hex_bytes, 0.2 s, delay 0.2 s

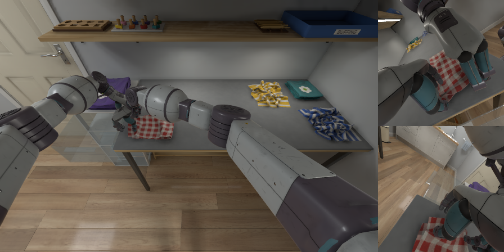R -348 648 547, 2 100 0, -100 2 8, 52, tips 21 22 153, 30 94 155, 6 94 154. L -363 651 662, 3 100 -1, -100 3 -2, 52, tips 21 -22 153, 30 -94 155, 6 -94 155. Base. Head 0 49. Camera 1494, 0 75 66, 100 0 0

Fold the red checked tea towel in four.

8008008558008008008C68008008008008008008008008007FE80784C81E8027FF8C1800800800800800800800800800800800800800800
